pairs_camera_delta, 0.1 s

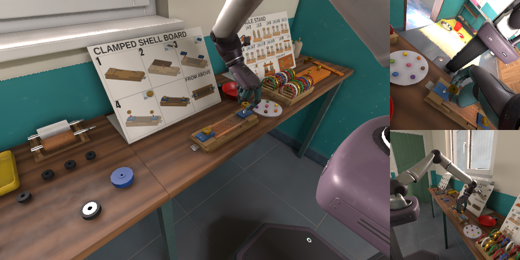R 175 -94 689, -2 77 64, 72 45 -53, 21, tips 14 30 124, 24 65 125, 6 65 125, -10 43 56, -22 42 51. Base. Camera 446, 2 -77 -64

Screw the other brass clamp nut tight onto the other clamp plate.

position x=+4 y=+2 z=+11 rotation rx=+0.0 ry=-0.1 rz=+0.0 grip=-15 thumb thumb_x=-1 thumb_y=+7 thumb_z=-1 index index_x=+0 index_y=-2 index_z=-1 middle middle_x=+0 middle_y=-6 middle_z=-2 ring ring_x=+0 ring_y=-1 ring_z=+0 little little_x=+0 little_y=+0 little_z=+0 | base forward=+0 left=+0 turn_left=+0.0
